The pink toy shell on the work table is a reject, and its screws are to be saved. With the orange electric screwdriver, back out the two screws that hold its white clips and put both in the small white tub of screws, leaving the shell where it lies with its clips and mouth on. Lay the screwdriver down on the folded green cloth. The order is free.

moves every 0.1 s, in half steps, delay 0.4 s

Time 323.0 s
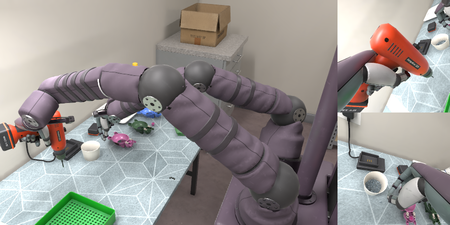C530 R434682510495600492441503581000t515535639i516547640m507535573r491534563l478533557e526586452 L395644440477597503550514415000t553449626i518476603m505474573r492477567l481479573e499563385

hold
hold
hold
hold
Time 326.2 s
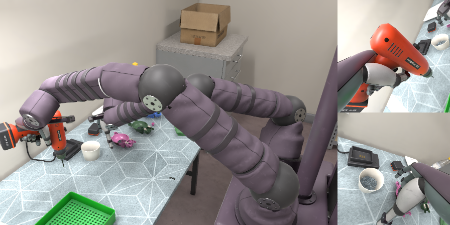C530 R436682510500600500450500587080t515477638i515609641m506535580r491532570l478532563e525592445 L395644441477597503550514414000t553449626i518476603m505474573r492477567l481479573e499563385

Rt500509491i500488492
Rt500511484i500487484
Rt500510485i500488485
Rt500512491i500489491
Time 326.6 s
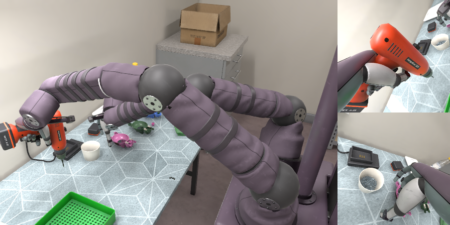C530 R436682510500600500450500587052t515496640i515592641m506535580r491532570l478532563e525592445 L395644441477597503550514414000t553449626i518476603m505474573r492477567l481479573e499563385

Rt500511496i500490497
Rt501511499i501488500
Rt501508500i501495500
Rt501506500i501495500
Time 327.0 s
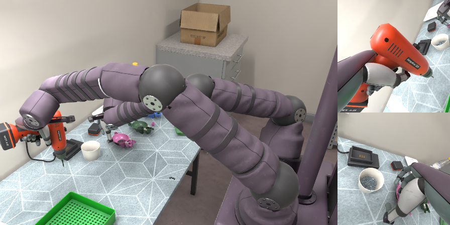C530 R436682510500600500450500587030t515509625i515574625m506535580r491532570l478532563e525592445 L395644441477597503550514414000t553449626i518476603m505474573r492477567l481479573e499563385

Rt500497500i501496498m500500499r500500499l500500499
Rt499495500i500497500m500500501r500500501l500499500
Rt500501500m500500501
Rt500504500r500500501l500500501
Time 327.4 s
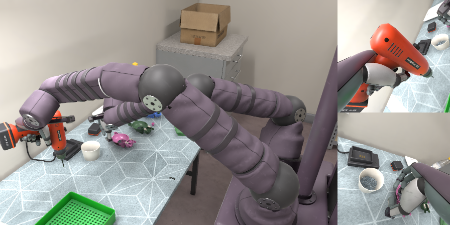C530 R436682510500600500450500587011t516522622i516561623m506535580r491532570l478532563e525592445 L395644441477597503550514414000t553449626i518476603m505474573r492477567l481479573e499563385

hold
Rt500506498i501492496m500501498r500500498l500501498
Rt500501500i500499500m500501500r500500499l500500499
hold
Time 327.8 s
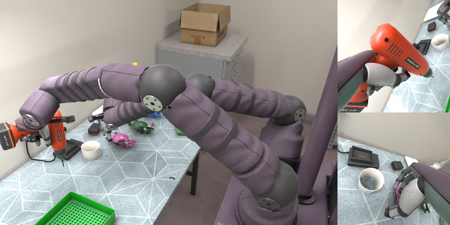C530 R436682510500600500450500587011t516521622i516559623m506535580r491532570l478531563e525592445 L395644441477597503550514414000t553449626i518476603m505474573r492477567l481479573e499563385

Rr500500501l500500501
Ri500501500m500500501
hold
hold
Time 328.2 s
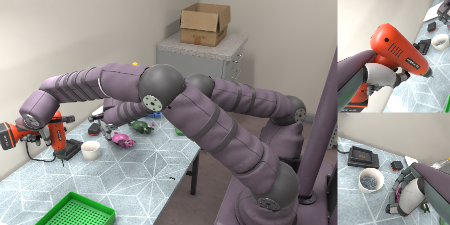C530 R436682510500600500450500587003t516528621i517555621m506535578r491532569l478532562e525592445 L395644441477597503550514414000t553449626i518476603m505474573r492477567l481479573e499563385

hold
hold
hold
hold
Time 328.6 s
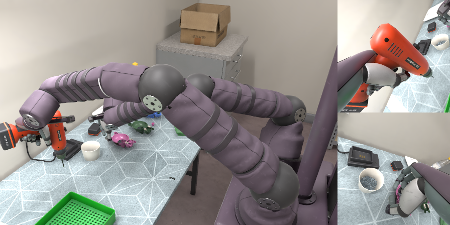C530 R436682510500600500450500587006t516526622i516559623m506535580r491532570l478532562e525592445 L395644441477597503550514414000t553449626i518476603m505474573r492477567l481479573e499563385

hold
hold
hold
hold
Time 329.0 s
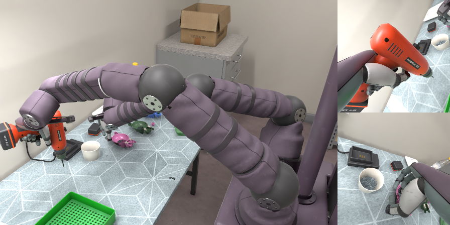C530 R436682510500600500450500587006t516526622i516559623m506535580r491532570l478532562e525592445 L395644441477597503550514414000t553449626i518476603m505474573r492477567l481479573e499563385

hold
hold
hold
hold
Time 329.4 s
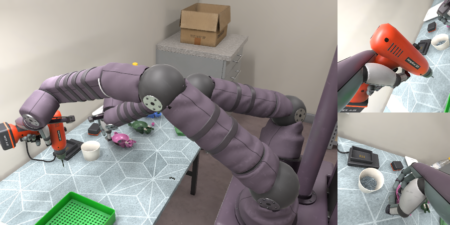C530 R436682510500600500450500587006t516526622i516559623m506535580r491532570l478532562e525592445 L395644441477597503550514414000t553449626i518476603m505474573r492477567l481479573e499563385

hold
hold
hold
hold
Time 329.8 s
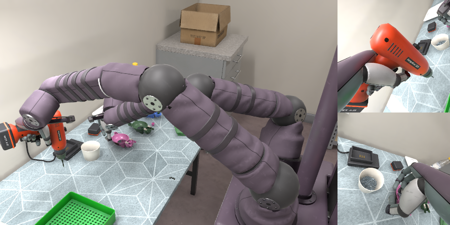C530 R436682510500600500450500587006t516526622i516559623m506535580r491532570l478532562e525592445 L395644441477597503550514414000t553449626i518476603m505474573r492477567l481479573e499563385

hold
hold
hold
hold
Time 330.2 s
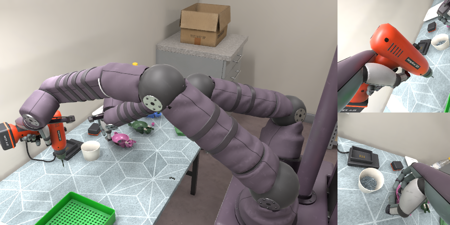C530 R436682510500600500450500587006t516526622i516559623m506535580r491532570l478532562e525592445 L395644441477597503550514414000t553449626i518476603m505474573r492477567l481479573e499563385

hold
R502502500
R502508502
R504520501500498500500
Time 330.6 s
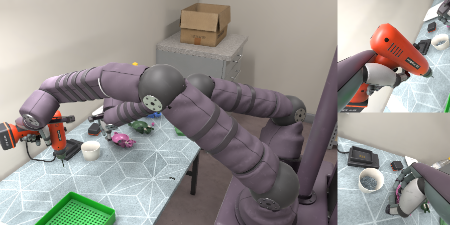C530 R436682510500600500450500587006t516526622i516559623m506535580r491532570l478532562e525592445 L395644441477597503550514414000t553449626i518476603m505474573r492477567l481479573e499563385

R504530501
R504542499498496500500
R504550499
R504554499498496500500
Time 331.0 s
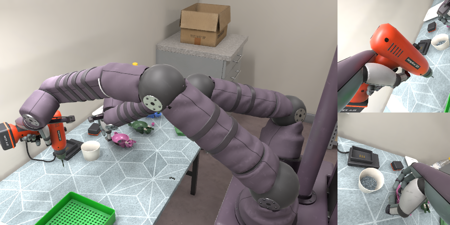C530 R436683510500600500450500587006t516526622i516559623m506535580r491532570l478532562e525592445 L395644441477597503550514414000t553449626i518476603m505474573r492477567l481479573e499563385

R504558501500496500500
R502554502
R502552502500496502500 L504492501
R502544500
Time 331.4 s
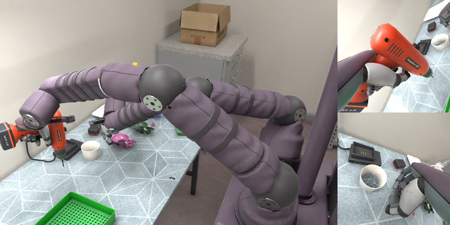C530 R436688510500600500449500586006t516526622i516559623m506535580r491532570l478532562e524595446 L395644441477597503550514414000t553449626i518476603m505474573r492477567l481479573e499563385

R502538498
R502532498
R500526498
R500520500
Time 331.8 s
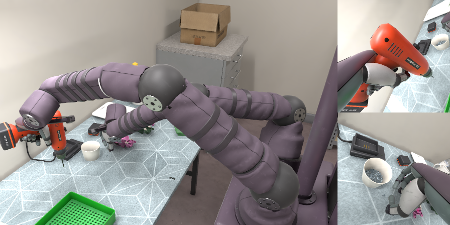C530 R436697510501600500447500585006t516526622i516559623m506535580r491532570l478532562e522600446 L395644441477597503550514414000t553449626i518476603m505474573r492477567l481479573e499563385

R500512500
hold
hold
hold
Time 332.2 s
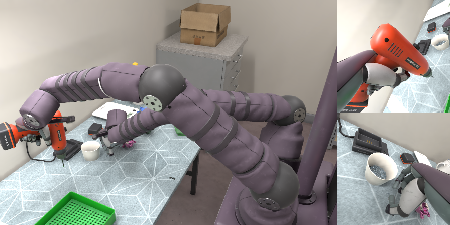C530 R436703509500600500447500585006t516526622i516559623m506535580r491532570l478532562e522604446 L395644441477597503550514414000t553449626i518476603m505474573r492477567l481479573e499563385

hold
hold
hold
hold
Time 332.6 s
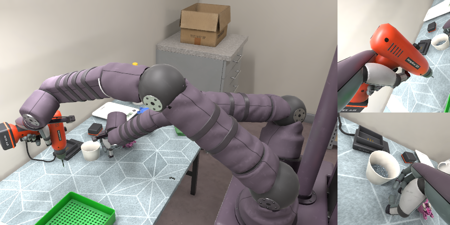C530 R435705509500600500447500585006t516526622i516559623m506535580r491532570l478532562e521606446 L395644441477597503550514414000t553449626i518476603m505474573r492477567l481479573e499563385

hold
hold
hold
hold
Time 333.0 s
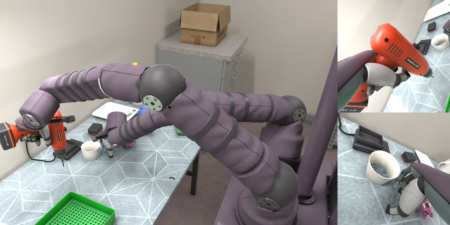C530 R435705509500600500447500585006t516526622i516559623m506535580r491532570l478532562e521606446 L395644441477597503550514414000t553449626i518476603m505474573r492477567l481479573e499563385

hold
hold
hold
hold
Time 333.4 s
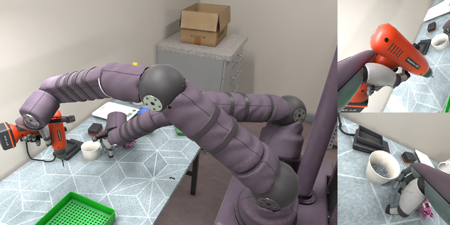C530 R435705509500600500447500585006t516526622i516559623m506535580r491532570l478532562e521606446 L395644441477597503550514414000t553449626i518476603m505474573r492477567l481479573e499563385

hold
hold
hold
hold
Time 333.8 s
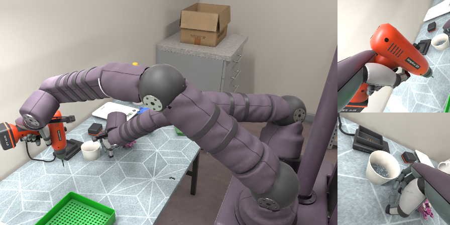C530 R435705509500600500447500585006t516526622i516559623m506535580r491532570l478532562e521606446 L395644441477597503550514414000t553449626i518476603m505474573r492477567l481479573e499563385

hold
hold
hold
hold
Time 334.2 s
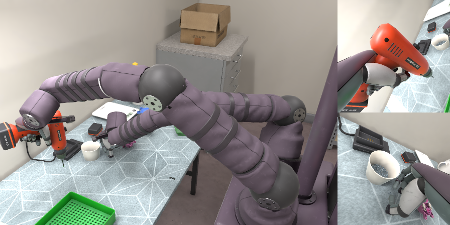C530 R435705509500600500447500585006t516526622i516559623m506535580r491532570l478532562e521606446 L395644441477597503550514414000t553449626i518476603m505474573r492477567l481479573e499563385

hold
hold
hold
hold
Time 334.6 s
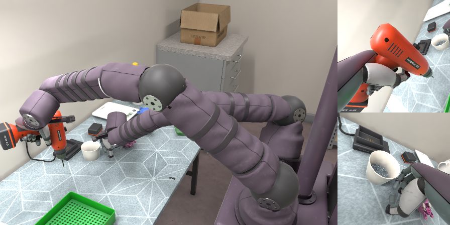C530 R435705509500600500447500585006t516526622i516559623m506535580r491532570l478532562e521606446 L395644441477597503550514414000t553449626i518476603m505474573r492477567l481479573e499563385

R502504502
R502508502
R502512502
R504514499
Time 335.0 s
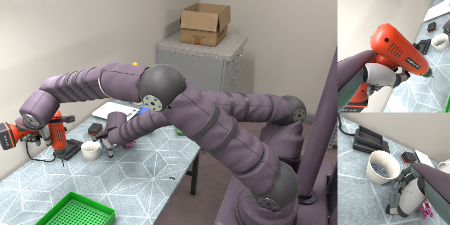C530 R435705509500600500447500585006t516526622i516559623m506535580r491532570l478532562e521606446 L395644441477597503550514414000t553449626i518476603m505474573r492477567l481479573e499563385

hold
hold
R502500502
hold
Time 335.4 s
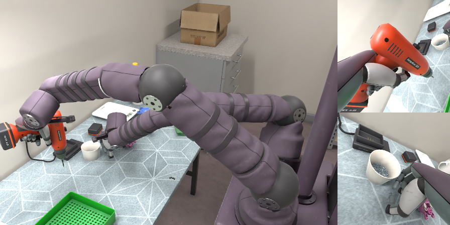C530 R435706510500600500447500585006t516526622i516559623m506535580r491532570l478532562e521607446 L395644441477597503550514414000t553449626i518476603m505474573r492477567l481479573e499563385

hold
hold
hold
hold
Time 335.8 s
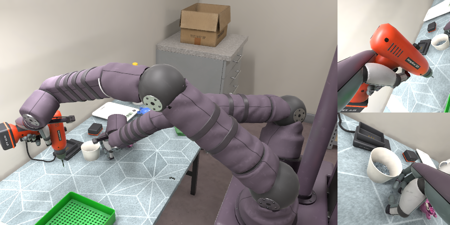C530 R436707509500600500447500585006t516526622i516559623m506535580r491532570l478532562e521608446 L395644441477597503550514414000t553449626i518476603m505474573r492477567l481479573e499563385

hold
hold
R502498500
hold
